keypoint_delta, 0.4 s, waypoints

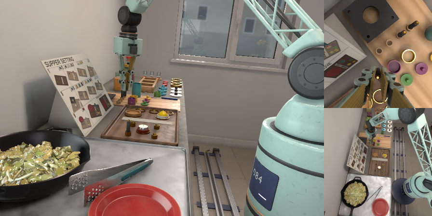R -165 270 1255, -2 100 2, 76 0 65, 12. Base. Camera 385, 2 28 96, 100 -9 0

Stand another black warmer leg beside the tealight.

R559499363506499499499500493 B500500500
